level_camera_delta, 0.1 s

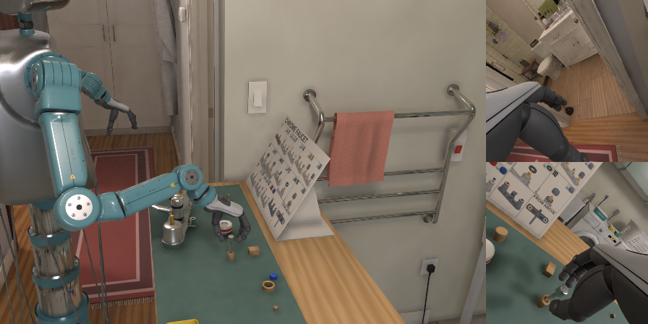R -20 698 1110, 6 100 0, 100 -6 6, 32, tips 15 23 124, 24 70 125, 6 69 125. L -467 617 1753, 0 100 0, -71 0 -71, 96, tips 15 12 123, 21 -106 124, 4 -106 125. Base. Camera 780, 1 39 92, 100 -2 0

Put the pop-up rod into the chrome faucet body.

R500500500500500500495t500502500i500499500m500499500 L500500500 B500500500
